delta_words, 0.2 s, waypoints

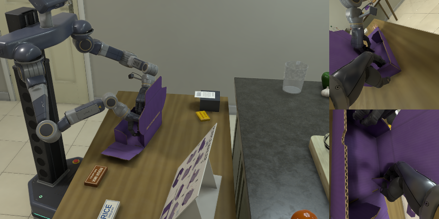R -115 969 1421, 19 92 -33, 88 -1 47, 0, tips 16 37 106, 19 51 108, 6 46 62, -10 43 56, -22 42 51. L -121 961 1634, 2 100 -7, 30 6 95, 28, tips 15 -25 125, 24 -69 125, 6 -69 126, -9 -39 64, -21 -39 60. Base. Camera 1008, 0 50 87, 100 0 0

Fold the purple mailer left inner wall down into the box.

R right 1 down 4 away 3 tipleft 1 open 1t505522485i505480483m500499500r500500500l501499502 L up 16 tipaway 1 tipleft 2 open 8t500504500i500496500m500496500r499496512l500499499 B500500500
